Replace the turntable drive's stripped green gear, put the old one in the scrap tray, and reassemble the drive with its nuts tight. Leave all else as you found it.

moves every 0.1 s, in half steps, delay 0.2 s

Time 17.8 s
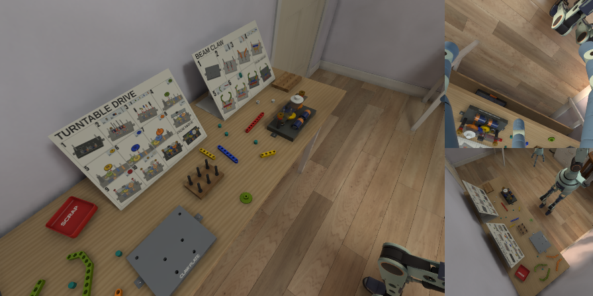C549 R666592365500600500442500419142t500418647i571541647m429541647e662490288

hold
B503499500
B510497499
B519494497
B529492496
B538489495
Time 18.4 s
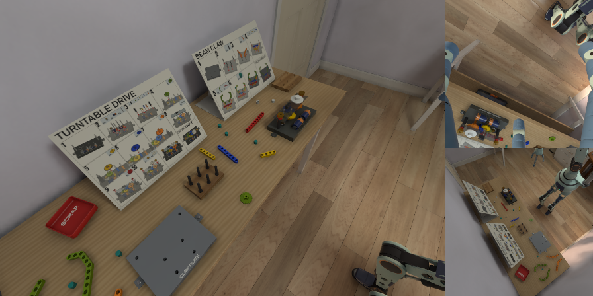C549 R665592368500600500442500419142t500418647i571541647m429541647e659490292

B546486494
B552484494
B557483493
B561482492
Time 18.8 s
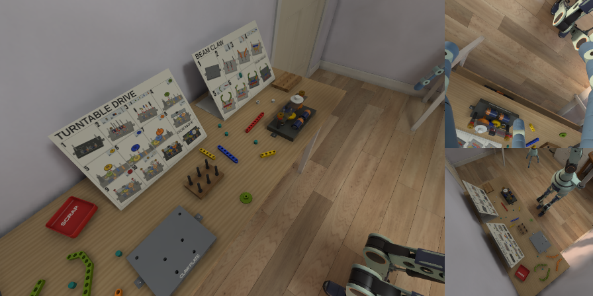C549 R652592387500600500440500420142t500418647i571541647m429541647e648490308

B564481492
B566480492
B565480492
B563481492
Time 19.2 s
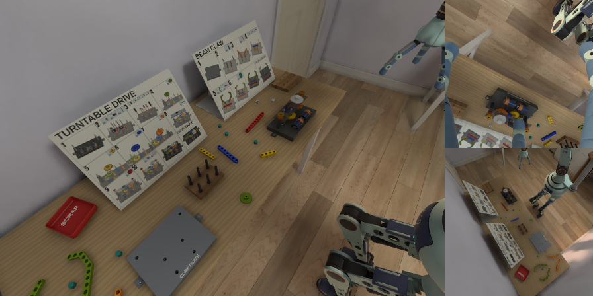C549 R639592408500600500438500421142t500418647i571541647m429541647e631490331

B560482492
B555483492
B549485493
B542488495
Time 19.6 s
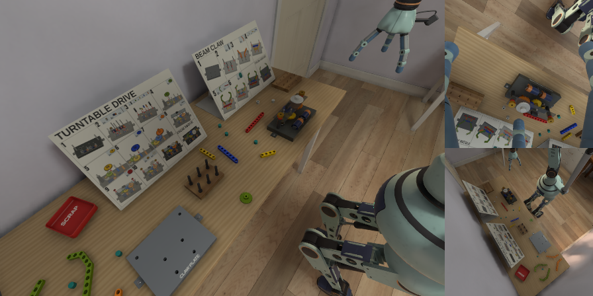C549 R626592430500600500437500423142t500418647i571541647m429541647e616490354

B533490496
B525493497
B516496498
hold
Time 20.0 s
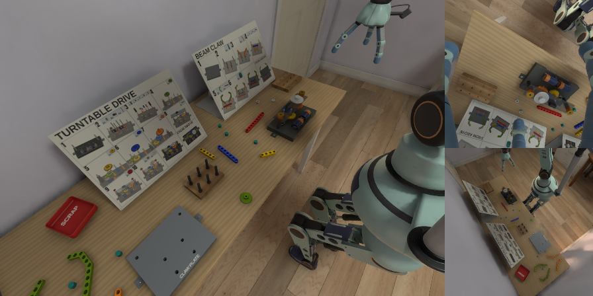C549 R619592444500600500436500424142t500418647i571541647m429541647e608490367

hold
hold
hold
hold
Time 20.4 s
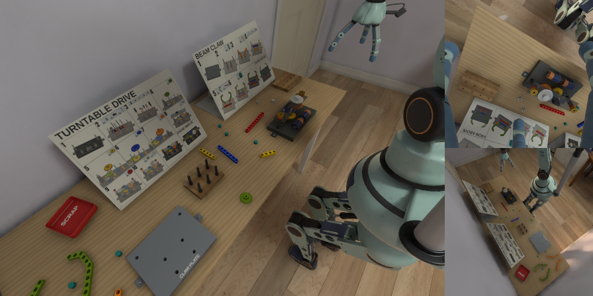C549 R618592444500600500435500424142t500418647i571541647m429541647e607490368

hold
hold
hold
hold
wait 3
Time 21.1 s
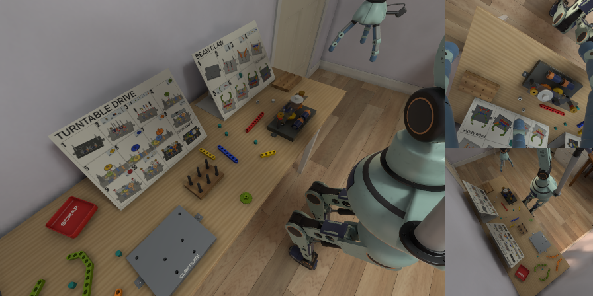C549 R618592445500600500435500424142t500418647i571541647m429541647e607490369

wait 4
R486500495500504500500t500505500i495497500m505497500
R469500491500508500500t500512500i490494500m510494500
R453500485500510500500i490494500m510494500
R442500481500512500500t500509499i491495499m509495499
R439500480500514500500t500506500i491495500m509495500
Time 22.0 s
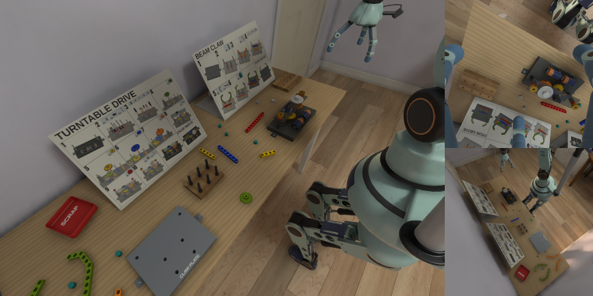C549 R612592443500600500432500427126t500429647i562535647m438535647e606489366

R439500480500514502500t500506500i490495500m510495500
R437500480500514502500t500506500i490494500m510494500
R437500480498514500500t500507500i490494500m510494500
R437504480498514500500t500508500i490494500m510494500
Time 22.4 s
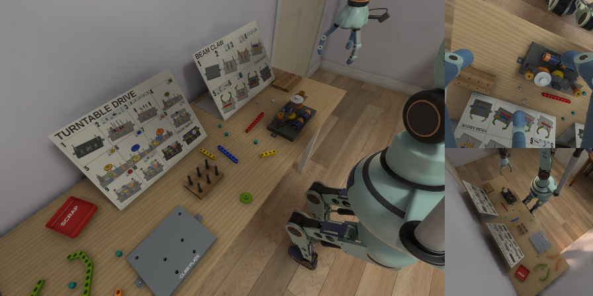C549 R599592439501600500424501435104t500436647i551529647m449529647e603488362

R440508482500514502500t500508500i490494500m510494500
R440514482500514502500t500508500i490494500m510494500
R442522483500514502500t500508500i490494500m510494500
R447532484499514502500t500509500i489494500m511494500
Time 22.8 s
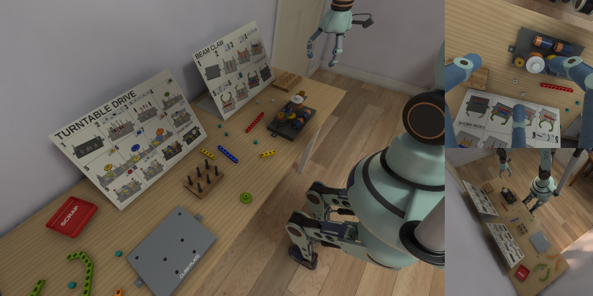C549 R584594434501600500417501444076t500447647i537521647m463521647e602488361

R453540485499514502500t500511500i489494500m511494500
R462548489500514500500t500512500i489494500m511494500
R471554491500514500500t500512500i495497500m505497500
R480560495500514502500t500512500i495497500m505497500
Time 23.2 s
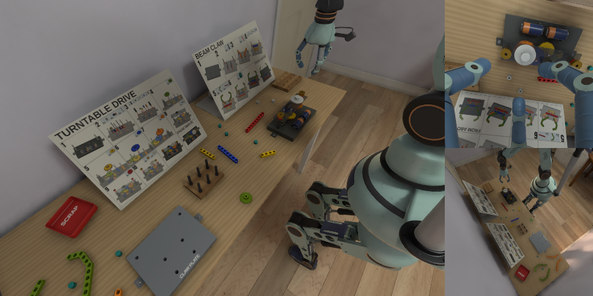C549 R575602431501600500412501452052t500459647i526515647m474515647e598490364

R487564497500514502500t500512500
R493560498500512502500t500510497i484491494m516491494
R498554499500512500500t500504500i499499500m501499500
R500542498500510500500t500502500
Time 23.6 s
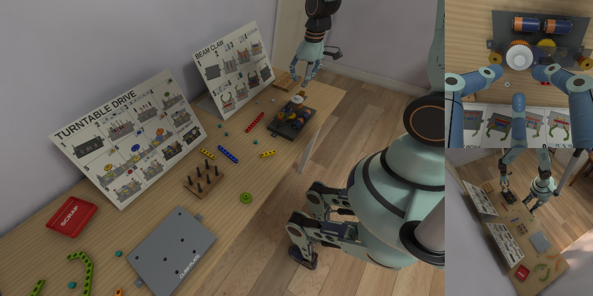C549 R571616430500600500408500462032t500473646i520511646m480511646e595493372

R500528500
R500512500
hold
hold
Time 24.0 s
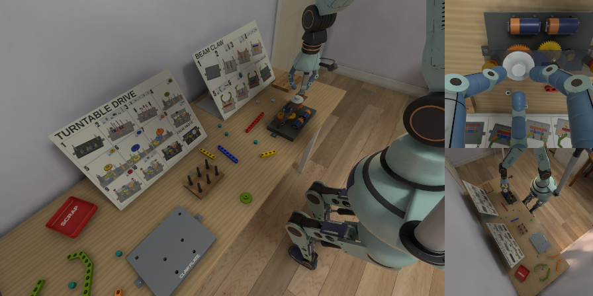C549 R571622430500600500406500466032t500475646i521512647m479512647e593496376

R499504502500502500500
R497508503
R495516503
R497524503
R499530502
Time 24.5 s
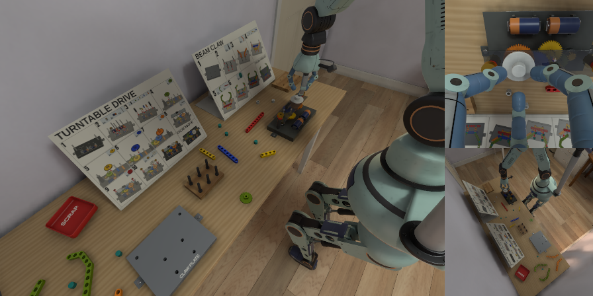C549 R571624431500600500406500467033t500475646i521512647m479512647e592497377

R500530500
R500524500
R500516500
hold
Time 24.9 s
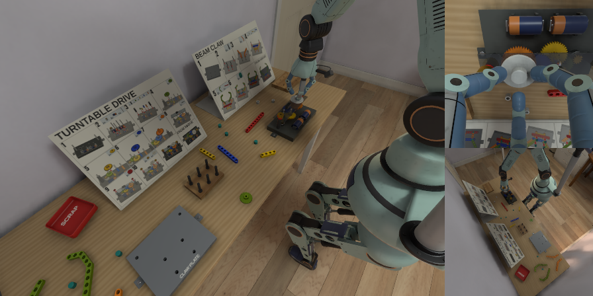C549 R571630431500600500406500467033t500475646i521512647m479512647e590499381

hold
hold
Rt500504501i495497500m505497500
hold
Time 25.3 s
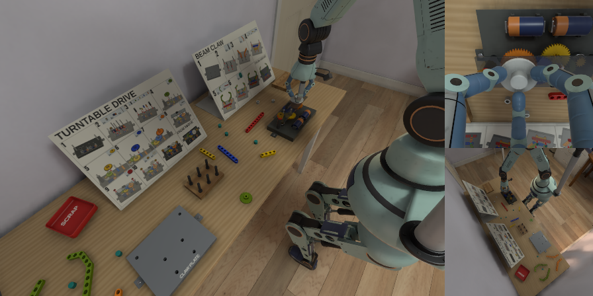C549 R571631431500600500406500466033t500475646i521512647m479512647e590500382

Rt500505500i495497500m505497500
Rt500506500i495497500m505497500
Rt500506500i495497500m505497500
Rt500505500i495497500m505497500
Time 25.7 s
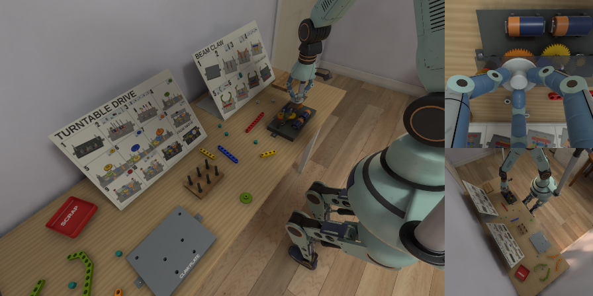C549 R571631431500600500406500466021t500481647i516509647m484509647e590500382

Rt500505498i493496497m506497497
R500502500t500513493i483490489m517490489
Rt500521487i473485480m526485480
Rt500524486i471483478m528484478
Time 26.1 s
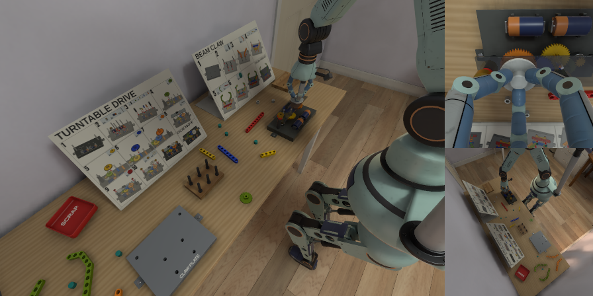C549 R571631431500600500406500466016t500483647i514508647m486508647e590500382

Rt500523486
Rt500522487m527484480
hold
hold
R500494500
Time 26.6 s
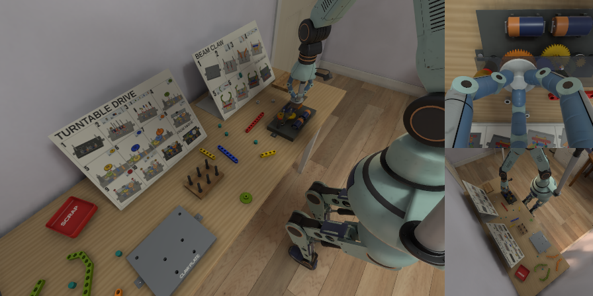C549 R571631431500600500406500466014t500484646i513508647m487507646e590500382

R500488500
R500482500
R500480500
R500480500
R499478504502502500500
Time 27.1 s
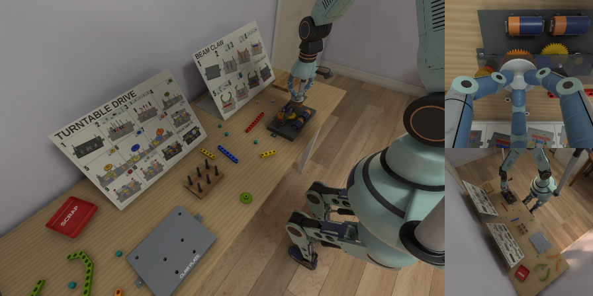C549 R571628431500600500406500467014t500484646i513508647m487507646e591498380

R497478519500520500500
R493480539500540500500
R488486559500556500500
R485494572500566500500
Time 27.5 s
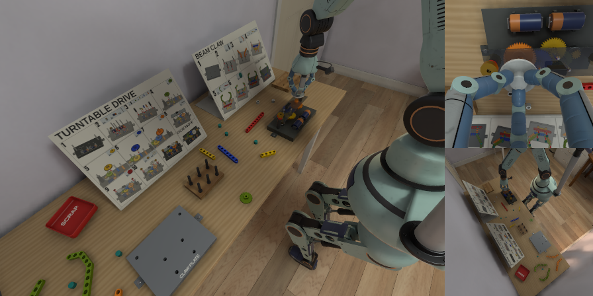C549 R570624434500600500403500476014t500484646i513508647m487507646e591498379

R485502580500570500500
R486512578500570502500
R488530567500570502500m528486480
R491548554502568500500
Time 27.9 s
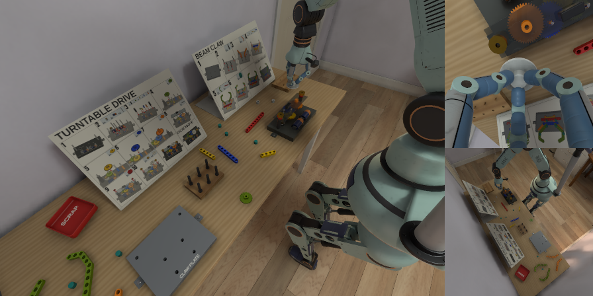C549 R567623449500600500403500525014t500485646i513508647m487507646e589505389

R493566537502570500500
R495574522502570501500
R498570509500562502500
R500560502500552502500
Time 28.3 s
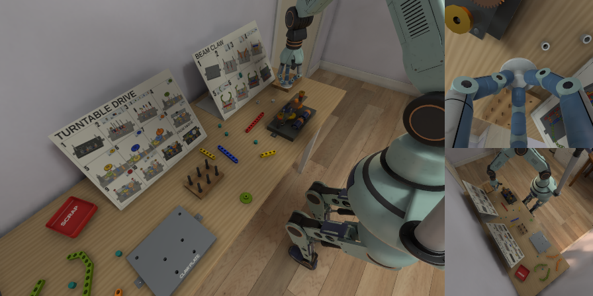C549 R565635460500600500429500571014t500485646i513508647m487507646e586515400

R500550500502530500500i473482478
R500540498502510500500
R500528498
R502516500
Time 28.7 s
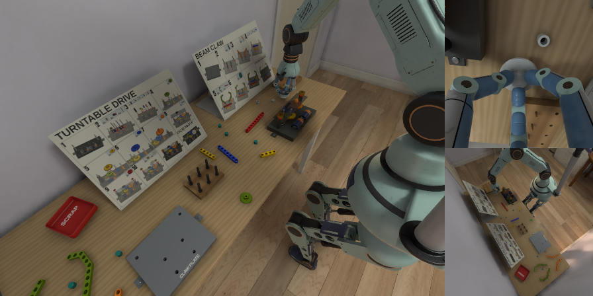C549 R565647460500600500454500589014t500485646i513508647m487507646e584522405

hold
hold
hold
R500500500
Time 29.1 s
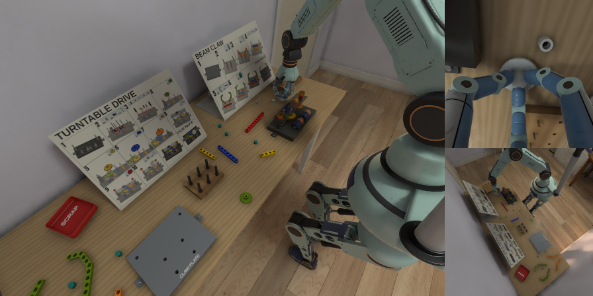C549 R565650460500600501455499589014t500485646i513508646m487507646e584522405

hold
hold
hold
R500500500
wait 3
R500504500500502500500t500515492i480487486m521490487
R502506500500504500500t500505498i494496497m506497497
R502506500500502500500t500499500i501501500m499500500
R500506498500498500500t500497500i502501500m497501500
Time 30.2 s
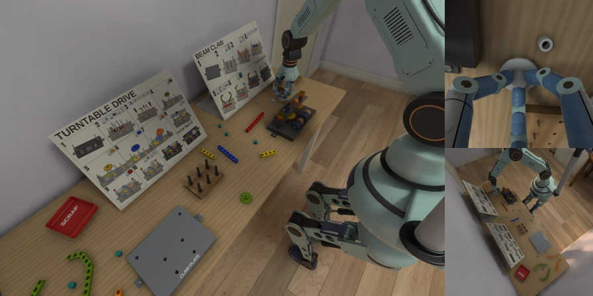C549 R565650460500600501456499590015t500484646i514508647m487508646e584522405

R500504498500500500500t500495500i504502500m494503500
Rt500491500i507504500m492505500
R500496502500500500500t500493500i507504499
R500490502500498500500t500496500i504503500m496502500
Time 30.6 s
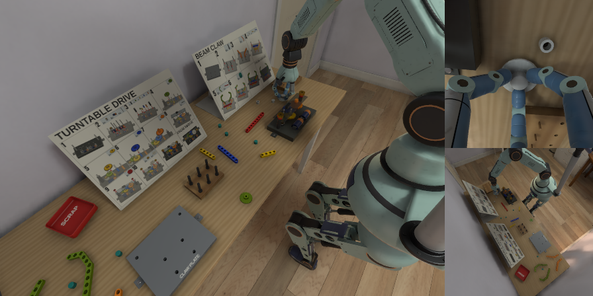C549 R565650460500600501456499590026t500479646i518510647m482510646e584523405

R500478500i501501500
R500468498500502500500
R500452500500526500500
R502440500500552500500
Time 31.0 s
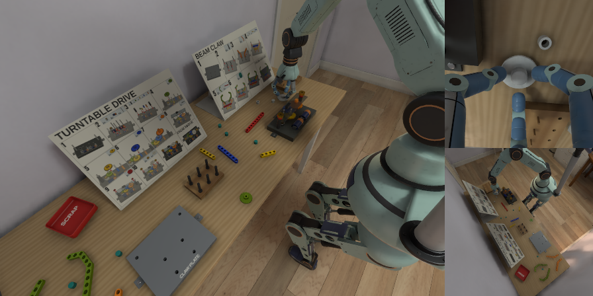C549 R565646460500600501456499590035t500475646i522513646m478512647e584520403

R503434495498564500500
R506436490498566500500
R512442481500564500500
R517448469500566500500
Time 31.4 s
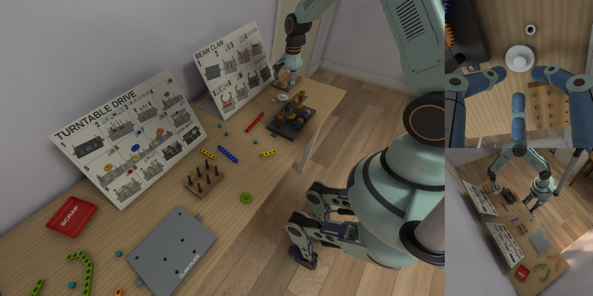C549 R566632459500600500498500600035t500475646i522513646m478512646e587512397

R524464457498566500500
R531480449498566500500
R534494446500564500500
R535504448500564500500
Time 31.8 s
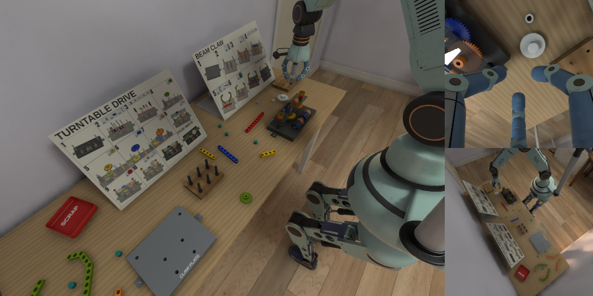C549 R571624450500600501546500589035t500475646i522513646m478512646e591504388

R530516454498560500500
R522526464498552500500
R512532481500532498500
R504532493
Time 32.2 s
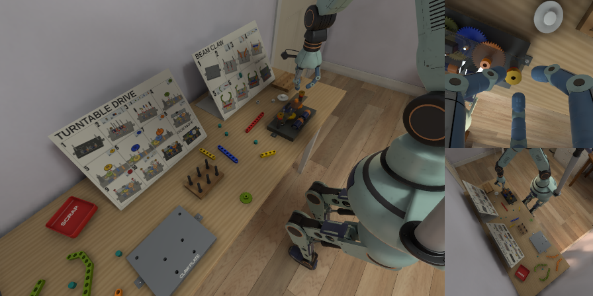C549 R577627440499600501580500560035t500475646i522513646m478512646e593500384

R500526500
R500516500
R500508500
hold
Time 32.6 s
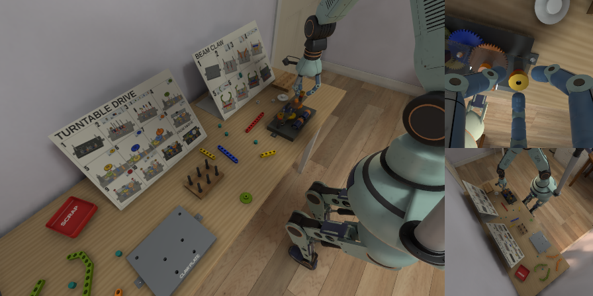C549 R578633440500600501582499557035t500475646i522513646m478512646e592502387

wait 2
Rt500511500i490494500m510495500
R500500500500496500500
R500500500500494500500t500508500i493496500m507496500
R500500500500494500500t500504497i493496496m507496496
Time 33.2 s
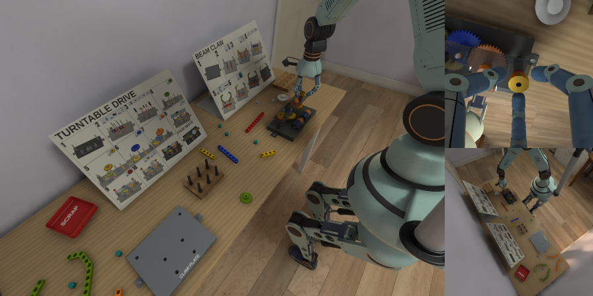C549 R578633440500600501582499557025t500480646i518511647m482510647e592502387

R500500500500496500500t500512493i484490489m517490489
R500500500500488500500t500519488i475485481m526486481
R500500500500452500500i476486483m525486483
R500498500500414500500t500516492i480488487m522489486
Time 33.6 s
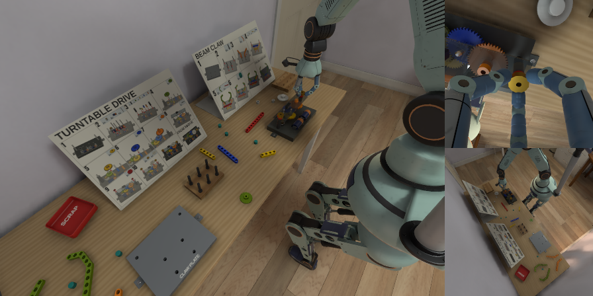C549 R578633440500600501578499563019t500482646i515509646m484508646e592502387

R500498500500396500500t500512495i485490491m518492490
R500498500500392500500t500513494i483489490m519492489
R500498500500392500500t500515492i481488488m522490487
R500498500500392498500t500518490i478487485m524489484
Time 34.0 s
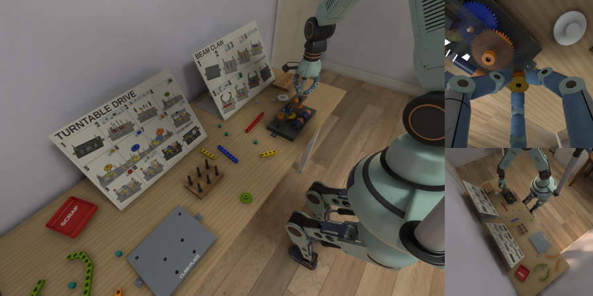C549 R578633440500600501528499596019t500482646i515509646m484508646e592502387

R500498500500390498500i477486484m525488483
R500498500500392500500t500518490
R500498500500392500500m525488484
R500498500500392500500
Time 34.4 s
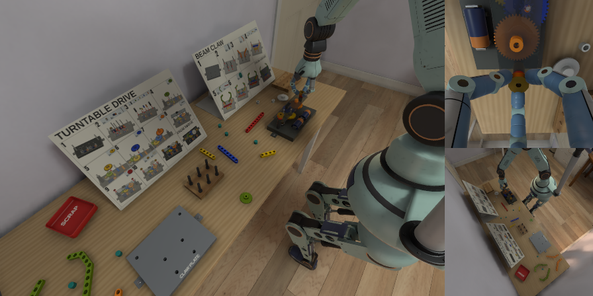C549 R578633440500600500449500586019t500482645i515508646m484508646e592502387

R498498500500394500500
R498498500502392500500
R500498500502390500500
R500498500500392498500
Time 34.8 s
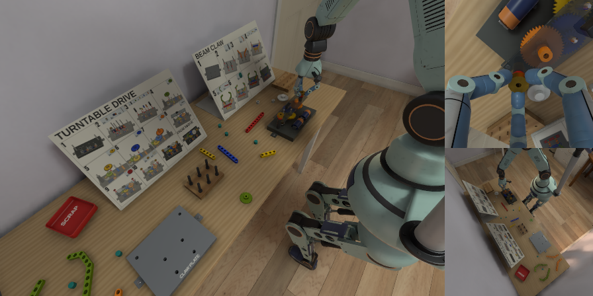C549 R578633440500600500401500513019t500482645i515508646m484508646e592502387

R498498500500394498500
R498498500500394500500
R498498500500392500500
R498498500502394500500
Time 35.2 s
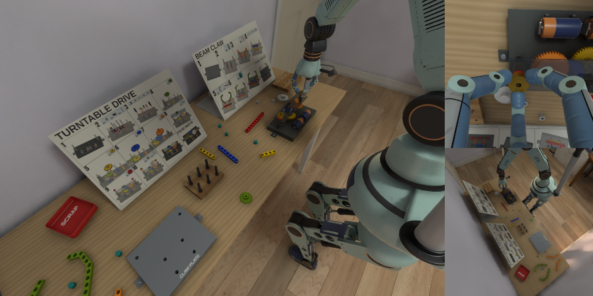C549 R578633439500600500416500445019t500482645i515508646m484508646e592503387

R498498500502392500500
R498498500500400500500
R498498500500436500500
hold
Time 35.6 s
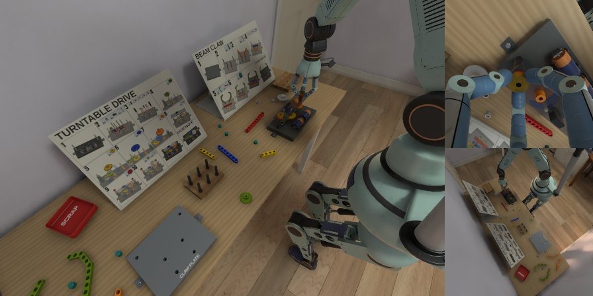C549 R578633440500600500481500402019t500482645i515508646m485508646e592502387

hold
R498498500500500500500
hold
Rt500514493i481490489m519491489
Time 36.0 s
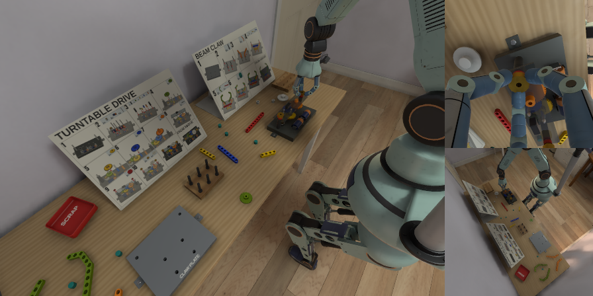C549 R578633440500600500500500400019t500482645i515508646m485508646e592502387

R498498500500504502500t500505498i493496497m507497497
R498498500500506502500t500499500i501500500m499500500
R498498500500506500500t500497500i502501500m497501500
R500498500500514500500t500496500i502501500m497501500
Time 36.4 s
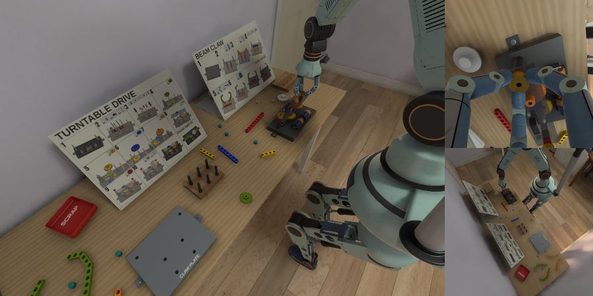C549 R578633440500600500499500400020t500482646i517509646m484509646e592502387

R500500500500550500500
R500500500500588500500t500499500
R500500500500606500500
R500500500500610500500
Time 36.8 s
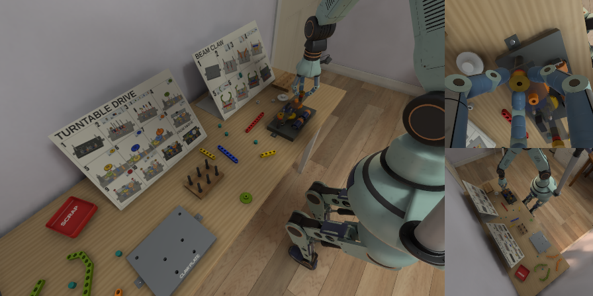C549 R578633440500600500472500404027t500478646i519510647m481510646e592502387

R500500500500608500500i501501500m499501500
R500500500500608502500t500499500i502502500m498501500
R500500498500608502500
R500500498498608500500t500498501m499501500
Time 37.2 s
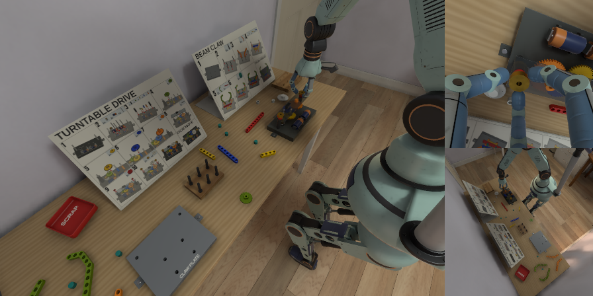C549 R578633440500600501411501455028t500478646i519510647m481510646e592502387

R500500500498608500500m499501500
R500500502500610500500
R500500500500610500500t500499500
R500500500500610502500
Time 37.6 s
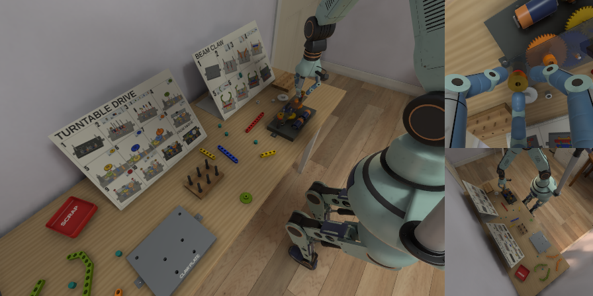C549 R578633440500600500406500534032t500476646i521512647m479512646e592502387

R500500500500610502500
R500500500500610502500
R500500500498608500500
R500500500498610500500
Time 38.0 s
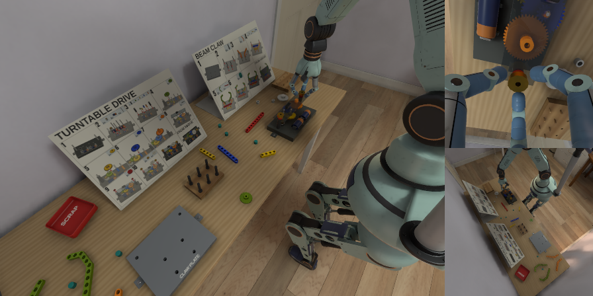C549 R578633440500600501462499592032t500475646i521512647m479512646e592502387

R500500500500610500500
R500500500500608500500
R500500500500610502500
R500500500500608502500
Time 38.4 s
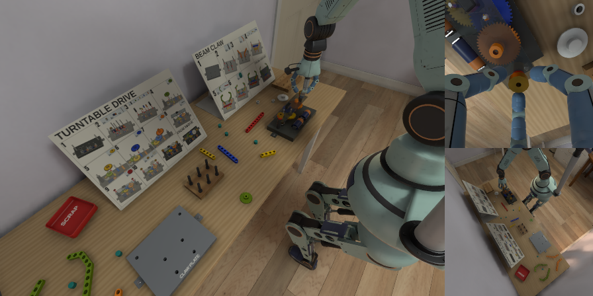C549 R578633440500600500542500591032t500475646i521512647m479512646e592502387

R500500500500610500500
R500500500500610500500
R500500500500608500500
R500500500500608500500
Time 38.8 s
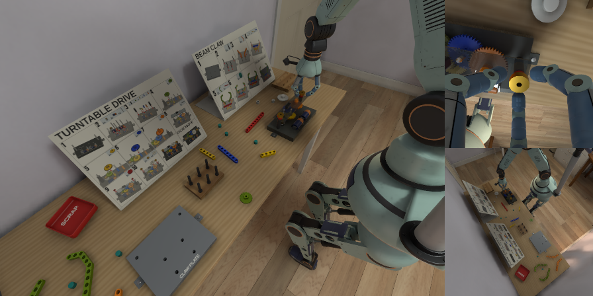C549 R578633440500600500595500531032t500475646i521512647m479512646e592502387

R500500500500610500500
R500500500500612500500
R500500500500610500500
R500500500500602500500
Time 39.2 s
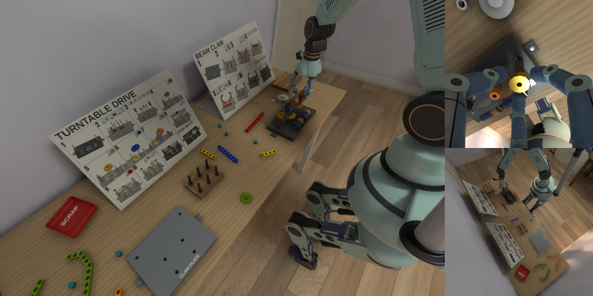C549 R578633440500600500588500452032t500475646i521512647m479512646e592502387

R500500500500564500500
hold
hold
R500500500500500500500
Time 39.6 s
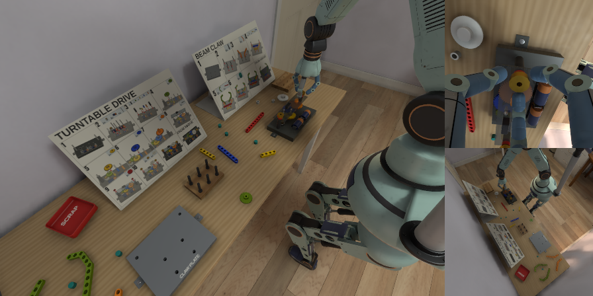C549 R578633440500600500546500411032t500475646i521512647m479512646e592502387

Rt500505500i495497500m505498500
R500500500500498500500i496498500m504498500
R500500500500496500500t500504499i494497498m505497498
R500500500500494500500t500504500i496498500m503498500
R500500500500494500500t500504500i499500500m503498500
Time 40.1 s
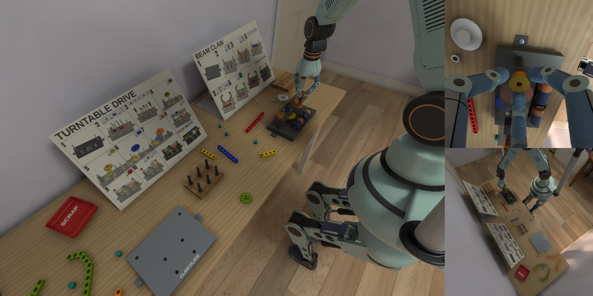C549 R578633440500600500546500411025t500480646i518510647m482510646e592502387

R500500500500494500500t500499501m499501501
R500500500500488500500t500503498i493496496m506497497
R500500500500452500500t500508496i487492493m512494494
R500500500500412500500i489493494m511494494
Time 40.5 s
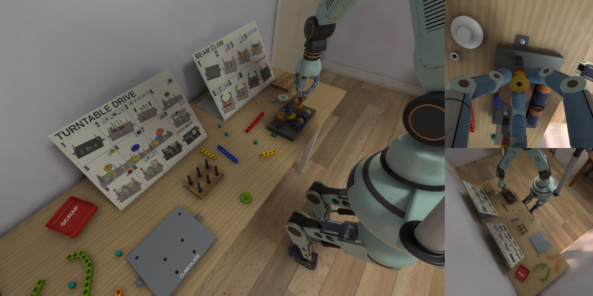C549 R578633440500600500551500414024t500481647i517510647m482510647e592502387

R500500500500396500500t500508496i489492494m511495494
R498500500500392500500t500509495i488491493m513494493
R498498500500390500500t500510495i486490492m514493492
R500498500500390500500t500510495m515492492
